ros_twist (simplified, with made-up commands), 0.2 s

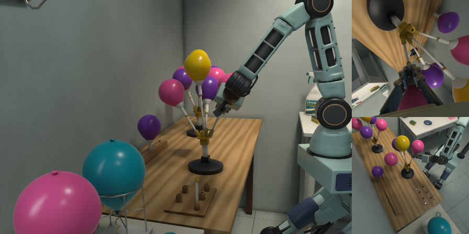R 373 -214 259, 4 -89 -46, 91 -16 39, 13. Base. Camera 591 1079 517, -2 -98 -22, -100 3 -3

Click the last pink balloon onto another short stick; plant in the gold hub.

twist: {linear: {x: 0.002, y: 0.000, z: -0.002}, angular: {x: 0.00, y: 0.00, z: 0.00}}
gripper: {position: 0.000}
cmd_vel: {linear: {x: 0.000, y: 0.000}, angular: {z: 0.00}}
